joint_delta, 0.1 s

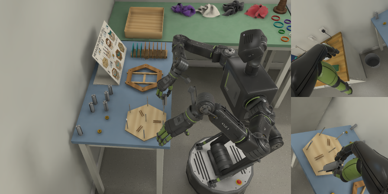R joints 90 42 -76 121 64 -86 61, 459 -97 1037, 1 -3 -100, 96 28 1, 20, tips 15 27 124, 24 62 125, 7 62 125, -10 43 56, -22 42 51. L joints 124 50 -80 73 86 -98 23, 524 341 1286, -1 0 -100, -100 0 1, 96, tips 15 12 123, 21 -106 124, 4 -106 125, -13 -107 122, -28 -104 102. Torso joints 404. Base. Camera 712 924 2207, -9 -66 -75, -99 17 -3

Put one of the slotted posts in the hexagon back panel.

R498496491501487496494485t500514496i499494498m500491496r500500500l500500500
